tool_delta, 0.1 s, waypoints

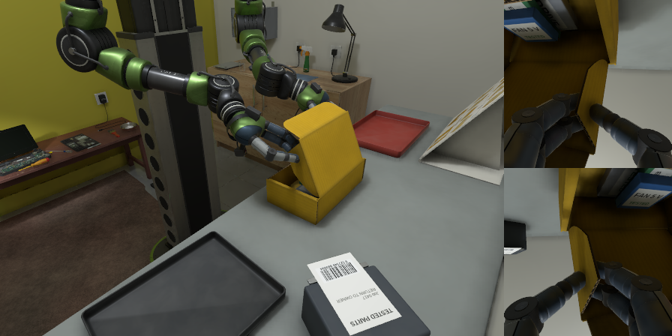R 80 293 535, 83 38 -40, 43 -1 90, 0, tips 0 -10 144, 12 7 147, -12 3 144. L 209 294 676, 46 38 -80, 86 1 50, 0, tips 0 9 144, 12 -8 146, -12 -4 144. Base. Camera 435, -1 52 86, 100 3 0

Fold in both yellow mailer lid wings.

R543506491494465495500t500523487i500477487m500494497 L540493492507465506500t500477487i500524486m500506497 B500501500
